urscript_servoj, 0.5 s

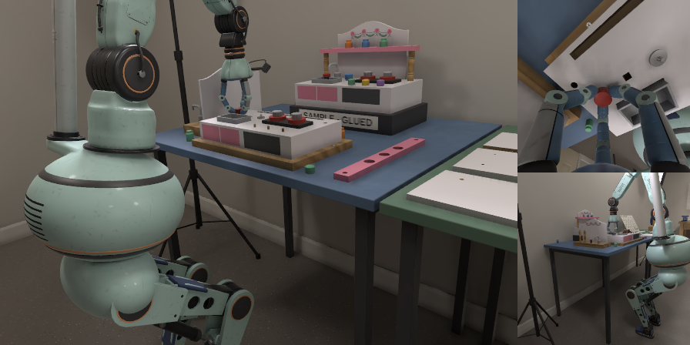R joints -8 3 128 -3 37 167, 334 45 853, 1 0 -100, -92 -38 0, 20, tips 0 -19 146, 15 8 146, -17 8 146. Torso joints 156. Base. Camera -453 -860 1060, 65 69 -32, 71 -70 -7
servoj([-0.1348, 0.0582, 2.2294, -0.0519, 0.6534, 2.9198])
rq_move(218)
set_thumb([0.000, -0.019, 0.146])
set_index([0.015, 0.008, 0.146])
set_middle([-0.017, 0.008, 0.146])
set_torso([0.156])
set_base([0.000, 0.000, 0.0000])

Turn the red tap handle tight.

servoj([-0.1365, 0.0587, 2.2229, -0.0525, 0.6657, 2.1266])
rq_move(202)
set_thumb([0.000, -0.023, 0.146])
set_index([0.019, 0.011, 0.146])
set_middle([-0.020, 0.011, 0.146])
